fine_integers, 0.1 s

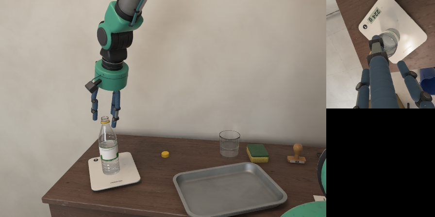R 651 -445 237, 28 -20 -94, -89 -43 -17, 65. Camera 237 416 614, 23 -91 -36, -97 -23 -5
65057,-44520,23694,25847,-16698,5444,6472

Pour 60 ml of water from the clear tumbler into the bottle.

62787,-44640,26159,25386,-17388,5416,8578
